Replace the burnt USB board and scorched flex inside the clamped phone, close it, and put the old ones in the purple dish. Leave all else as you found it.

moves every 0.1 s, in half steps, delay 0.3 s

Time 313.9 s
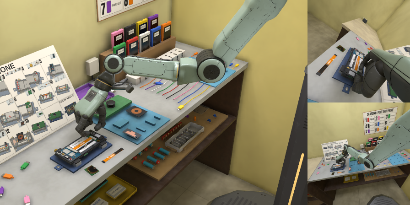C532 R446709532494600494431491428011t523535629i524578631m508552583r486549574e552654559

hold
hold
Rm500500501
R500500500
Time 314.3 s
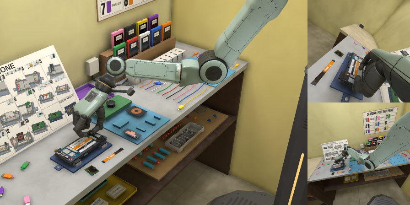C532 R445709529489599489432484429010t523536629i524578630m508552589r486549579e554655559

R500508500
R500516500500498502500
R500518500
R502518502500500500500
R504522504
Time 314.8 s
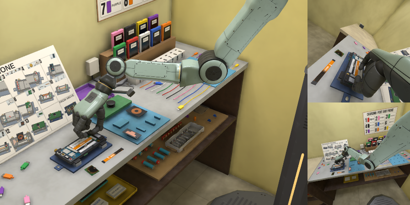C532 R445710529489599489432484428010t523536629i524578630m508552590r486549580e554655559

R504526504t499498502
R504524502t499496503
R502522500t499495504
Rt499494505
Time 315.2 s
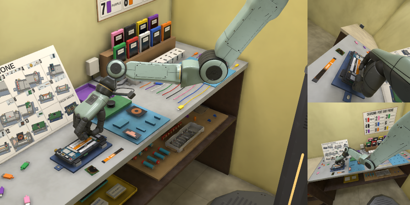C532 R445712529488599489432484428007t523539626i524578630m508552590r486549580e554655559

Rt499493506
R500514498t499492506
R498506496t499492506
R498500496t499492506
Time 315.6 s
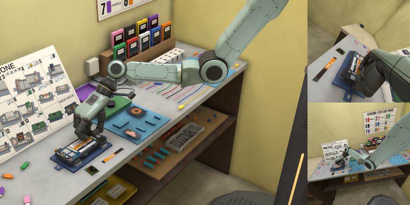C532 R445712529488599489432484428007t523539626i524578630m508552590r486549580e554655559

R498496498t499493505
R500488500t499494504
R502484502t499495502
R502488500t500501498
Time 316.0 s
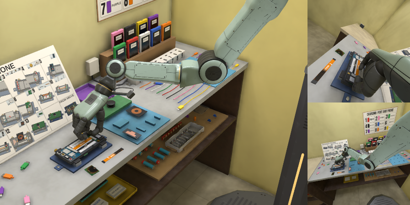C532 R444711528489599489432484428012t522534631i524578630m508552590r486549580e553655559

Rt501504496
Rt501505497
hold
R500498504t500499499i499503500
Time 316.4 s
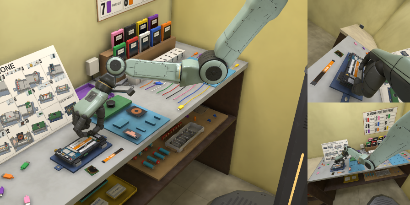C532 R445708529488599489432484428014t522532631i524578630m508552590r486549580e554655559

R508496514t500494499i499506500
R518494526502500498500t500491500i499509500
R531494546504500496500t499489502i498510502
R541498561504500496500t499492503
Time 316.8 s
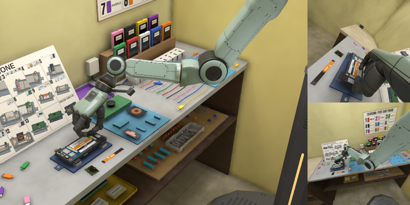C532 R445708530488599489432484428015t522532629i523581630m508552590r486549580e555655559

R549500571504500496500
R553500577504500494500
R553500579506500494500
R553502579506500494500
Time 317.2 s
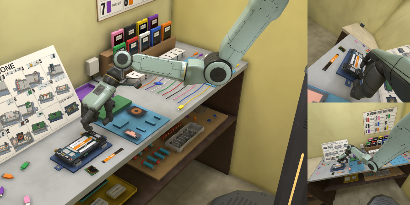C532 R454707543491599491432487428031t521522631i521591632m508552590r486549580e561659563

R553502579504500494500
R553500581504500494500
R553502581506500494500
R553502579506500494500
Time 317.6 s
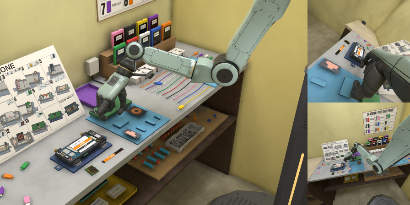C532 R466707560494600495431492428031t521521631i521591633m508552590r486549580e569662567

R549508571506500494500
R541514561
R527522540504498496500
R512526520
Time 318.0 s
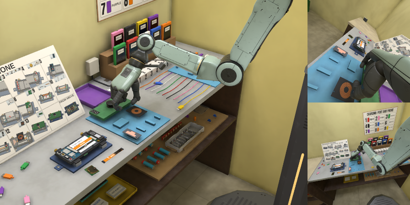C532 R478708578497600498431497428031t521521631i521591633m508552590r486549580e575663571

R504518506
hold
hold
R500500500
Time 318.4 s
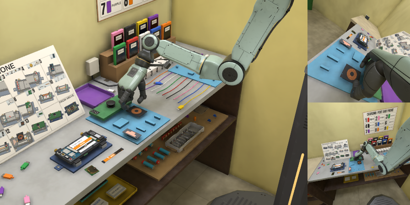C532 R481712584499600500431499427031t521521631i521591633m508552590r486549580e576664572

hold
R500508500502502498500
R500516500
R502518500
R500512500
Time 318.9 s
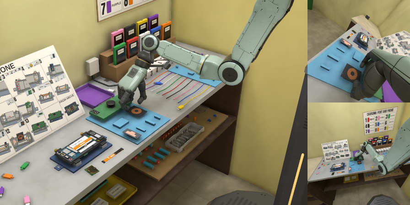C532 R481712584499600500431499427031t521521631i521591633m508552590r486549580e576664572

R500510500
R500508500
hold
hold
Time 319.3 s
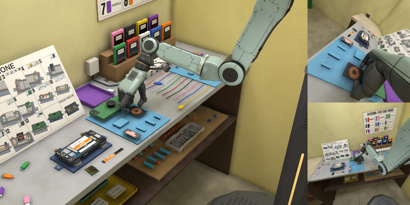C532 R482716584500600501431500428031t521521631i521591633m508552590r486549580e576664572

R500500500t501502497i501499498
Rt501505497i501495498
hold
Rt500499501i500501500
Rt499502500i500497499m500500499r500500499
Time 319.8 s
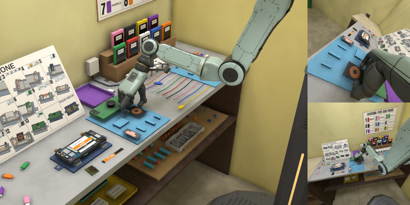C532 R482717584500600501431500428030t522522630i522590631m508552590r486549580e577664571

Rt500505499i501494498m500500496r500500496
Rt500507499i501493498
Rm500500496r500500496
Rm500500496r500500497
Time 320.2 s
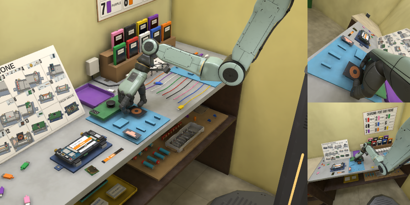C532 R482717583500600501431500428029t522523630i522589631m508552589r486549579e577664571

Rm500500496r500500497
Rm500500496r500501497
R500496500m500500496r500501497
R500492500
